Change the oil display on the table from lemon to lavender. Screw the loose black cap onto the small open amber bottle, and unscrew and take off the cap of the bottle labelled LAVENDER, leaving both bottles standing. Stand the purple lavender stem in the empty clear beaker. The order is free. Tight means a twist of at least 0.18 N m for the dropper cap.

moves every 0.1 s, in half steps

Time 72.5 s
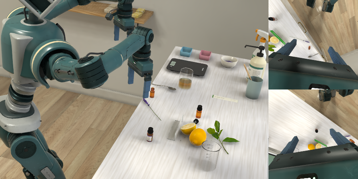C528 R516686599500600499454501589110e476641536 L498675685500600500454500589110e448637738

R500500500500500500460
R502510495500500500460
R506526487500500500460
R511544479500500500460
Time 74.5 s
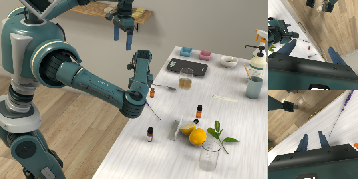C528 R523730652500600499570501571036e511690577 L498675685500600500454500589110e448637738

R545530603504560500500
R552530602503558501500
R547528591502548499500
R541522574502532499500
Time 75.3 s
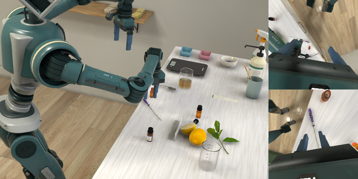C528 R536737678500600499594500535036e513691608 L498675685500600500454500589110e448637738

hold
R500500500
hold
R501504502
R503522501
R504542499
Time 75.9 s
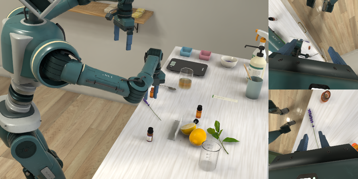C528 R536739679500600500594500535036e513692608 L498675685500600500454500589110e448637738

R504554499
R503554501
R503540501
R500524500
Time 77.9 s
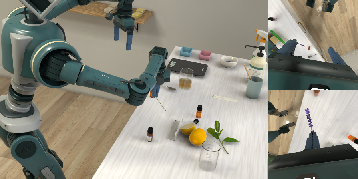C528 R541732672502600506595496532001e514689599 L498675685500600500454500589110e448637738

R528396462527516492500
R532408454529516493500
R542428437532516494500
R549448421532516494500
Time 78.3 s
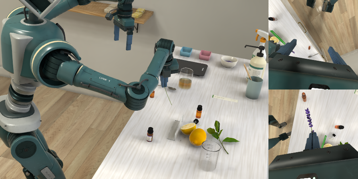C528 R549710659511595530597484516001e514684582 L498675685500600500454501589110e448637738

R555462413532516494500
R556466410531514497500
R556466406531514497500
R558464405533514498500
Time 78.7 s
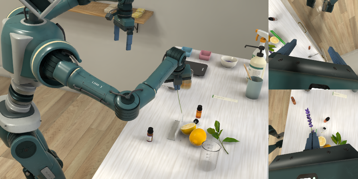C528 R561702639518585550598479501001e506683561 L498675685500600500454501589110e448637738

R558464405533514498500
R558466405533514498500
R558466403532514501500
R558466403532514501500
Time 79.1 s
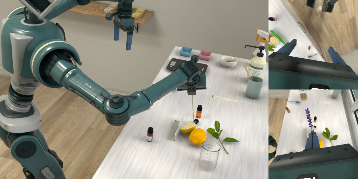C528 R574694618525569568597480485001e497680549 L498675685500600500454500589110e448637738

R556472406534512500500
R558482405534510500500
R553500409530508501500
R547514420525508503500
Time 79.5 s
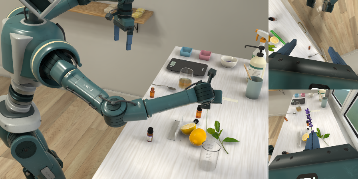C528 R585692597530551581595486474001e496681548 L498675685500600500454500589110e448637738

R533516445516506503500
R521512464
R510508486
R503502497500500500500
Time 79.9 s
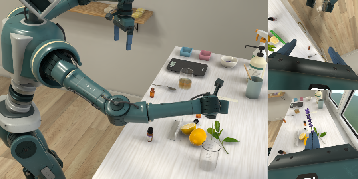C528 R589693591531547583595487472001e499682551 L498675685500600500454500589110e448637738

hold
hold
R499520496
R499540492
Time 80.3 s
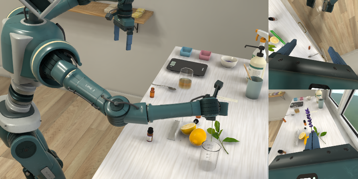C528 R589696590531547583595488472001e499683551 L498675685500600500454500589110e448637738

R500562487
R500576483
R500578483
R498574484
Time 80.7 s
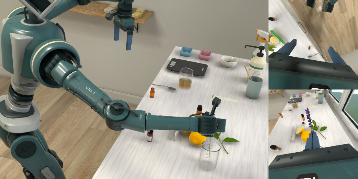C528 R589712587531547583595488472001e498687552 L498675685500600500454500589110e448637738

R498560488
R499544492
R500530494
R500520496
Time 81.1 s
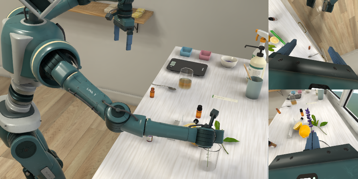C528 R589721585531547583595487472001e498691554 L498675685500600500454500589110e448637738

R501510497
hold
hold
R500500500500500500535
hold
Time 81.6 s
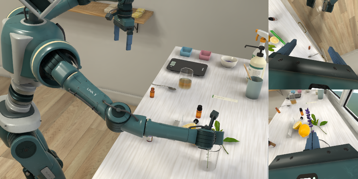C528 R589722585531547583595487472002e499691555 L498675685500600500454500589110e448637738

hold
hold
hold
hold
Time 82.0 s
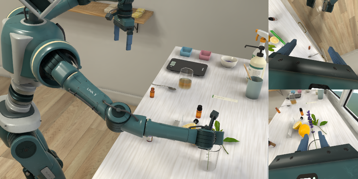C528 R589722585531547583595487472036e499691555 L498675685500600500454500589110e448637738

hold
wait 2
Re500490494
R498496494
R494490483
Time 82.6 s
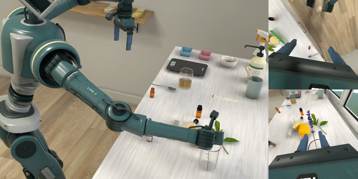C528 R589721584531547583595487472036e499689554 L498675685500600500454500589110e448637738

R488480475498500501500
R482466464
R473450469495504504500
R467434493490506508500
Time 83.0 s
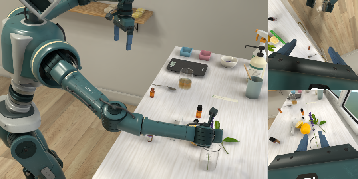C528 R585715578531549581595488471036e494686547 L498675685500600500454500589110e448637738

R459426522485508510500
R450430542481508512500
R434452553480510514500
R419474558482510513500
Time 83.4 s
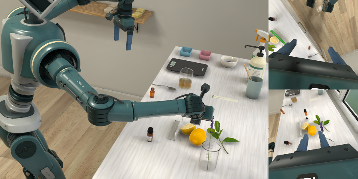C528 R574701586532563571593492465036e483671535 L498675685500600500454500589110e448637738

R411494564482510513500
R410502566481510512500
R422504572481510512500
R442504584482510513500e517524506
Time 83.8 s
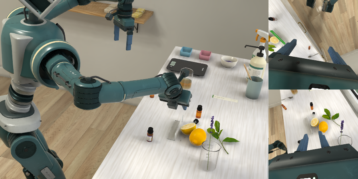C528 R556700600531575558591495458036e474656531 L498675685500600500454500589110e448637738

R469504589482510513500e556598524
R493502590483512511500e584632554
R510502588484514508500e596622585
R528500586481512507500
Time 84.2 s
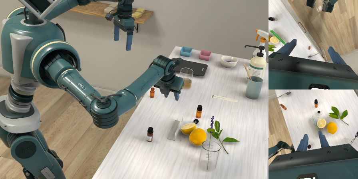C528 R553701620529585545587496451036e490680542 L498675684500600500454500589110e448637738

R545504575480514510500
R569504559480514510500e577514612
R584512547479512508500
R579532541479512508500
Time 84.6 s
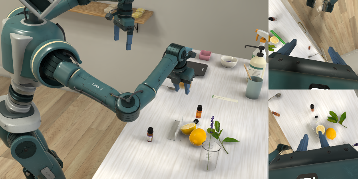C528 R567702633526592529582494443036e508685567 L498675685500600500454500589110e448637738

R566554539479514508500
R555578539479514506500
R547594540478514504500
R543600539482512504500
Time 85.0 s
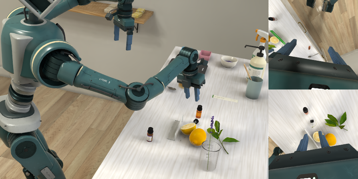C528 R579717642523597511576490436036e514686587 L498675685500600500454500589110e448637738

R540598538486510503500
R533584530490506502500
R526562522496504500500
R518540513
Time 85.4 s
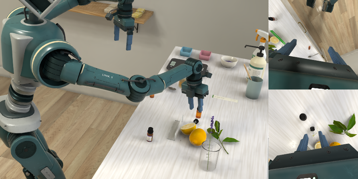C528 R586733649520598502573486433036e515687604 L498675685500600500454500589110e448637738

R510524505500500500500
R504512500
hold
hold
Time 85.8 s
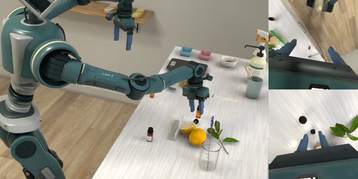C528 R588737651520598502573486433036e515687607 L498675685500600500454500589110e448637738

hold
hold
R502518499
R504536499
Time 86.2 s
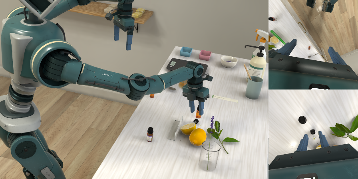C528 R588738650521598502573486433036e515687607 L498675685500600500454500589110e448637738

R503548497
R503550497
R502540499500502500500
R500524500
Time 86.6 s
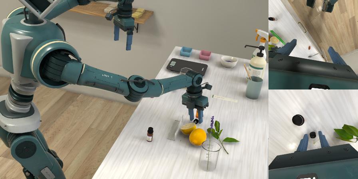C528 R588748650520598502573486433036e513690609 L498675685500600500454500589110e448637738

R500510500
hold
hold
hold
R500500500500500500464
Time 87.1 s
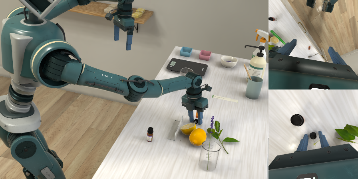C528 R588749650520598502572486432036e513691610 L498675685500600500454500589110e448637738

hold
hold
hold
hold
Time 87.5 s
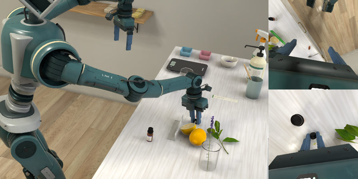C528 R588749650520598502572486432020e513691610 L498675685500600500454500589110e448637738

hold
R500492500
R500476500
R493454509506498498500
R480436520515492494500
